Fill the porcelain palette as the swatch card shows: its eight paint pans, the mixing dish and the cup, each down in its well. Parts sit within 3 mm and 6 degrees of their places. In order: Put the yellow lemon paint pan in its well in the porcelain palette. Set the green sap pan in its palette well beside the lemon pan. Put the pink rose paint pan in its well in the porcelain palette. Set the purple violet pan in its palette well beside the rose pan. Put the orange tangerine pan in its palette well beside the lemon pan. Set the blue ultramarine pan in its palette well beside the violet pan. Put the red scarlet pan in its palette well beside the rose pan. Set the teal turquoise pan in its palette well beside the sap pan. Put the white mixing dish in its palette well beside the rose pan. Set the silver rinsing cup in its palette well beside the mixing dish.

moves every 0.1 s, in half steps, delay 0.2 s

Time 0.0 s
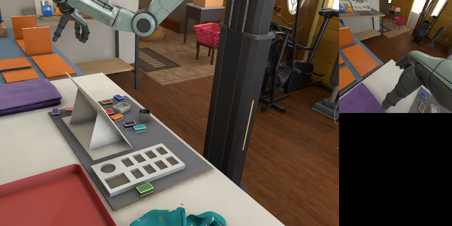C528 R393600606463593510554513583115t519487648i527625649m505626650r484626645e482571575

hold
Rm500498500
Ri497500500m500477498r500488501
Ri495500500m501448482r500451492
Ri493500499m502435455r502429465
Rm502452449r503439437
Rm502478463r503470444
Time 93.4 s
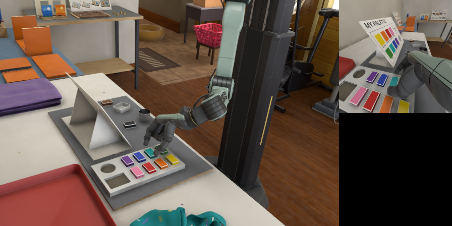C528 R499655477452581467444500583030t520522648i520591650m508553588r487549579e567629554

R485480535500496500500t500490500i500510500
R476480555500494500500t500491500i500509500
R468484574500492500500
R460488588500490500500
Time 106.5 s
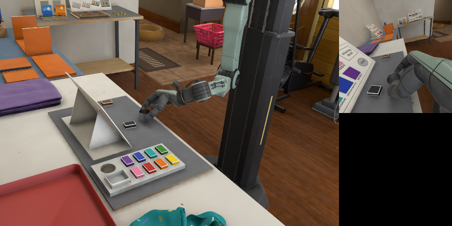C528 R489656543428565475467500595031t520522649i519590650m508553589r487548579e583636604

Rt501510498i502487498m500499496r500500496
hold
R500498500t501513498i502486498m500500496r500500497
R500486496m500500496r500500497
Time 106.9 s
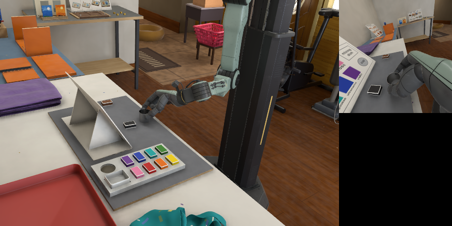C528 R489657543429565475467500595025t520525649i520587650m508553587r487548577e583636604

R501474487500498500500i501487497m500500496r500500497
R502468467500496500500m500500496r500501497
R503468445500496500500m500500496r500501497
R503470421500494500500
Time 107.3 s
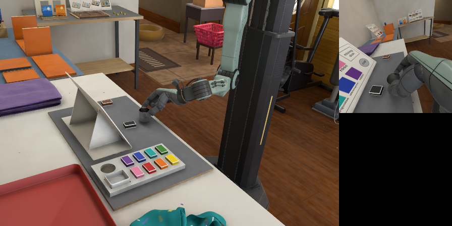C528 R489654542429565475467500594025t520525649i520586650m508552582r487549573e582636602

R501470407500492500500m500500497r500501497
R500474402500492500500
R498478401500492500500m500501498r500501498
R495482401500492500500
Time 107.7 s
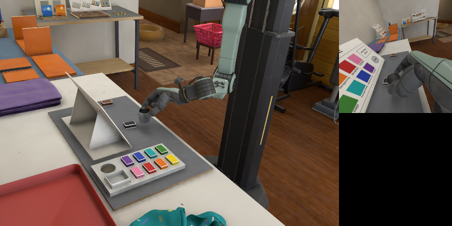C528 R489647525430565472463500593025t520525649i520586650m508552578r487550570e576637590

R494484400498492499500m500502499r500501499
R492486399498490499500
R489488400500490500500
R486492403500490500500
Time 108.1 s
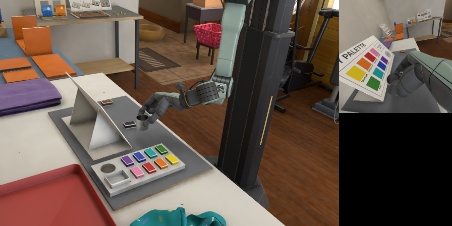C528 R489643503431565468458500591025t520525649i520586650m508554576r487551568e570634572

R481496402498490499500
R474502403498490499500
R466508405498492499500
R457516412498492499500
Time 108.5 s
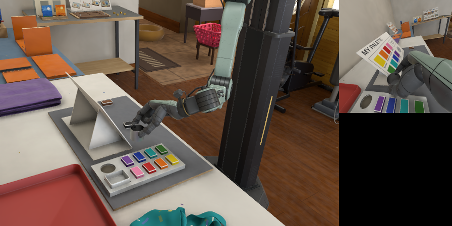C528 R485641481433565464452500588026t520525649i520586650m508554576r486551567e565629555

R448522421500490500500
R444528441500490500500
R444530462
R453526481498494499500
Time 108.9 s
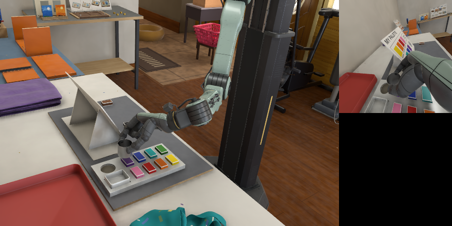C528 R476644461435565461447499585026t520525649i520586650m508555576r486551567e559620540

R465520492
R480514498
hold
R498502503
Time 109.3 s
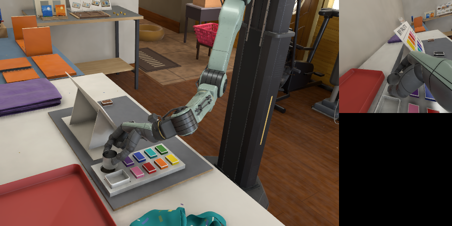C528 R466650455437565458444500583026t520525649i520586650m508555576r486551567e554616535

hold
hold
hold
R497502501
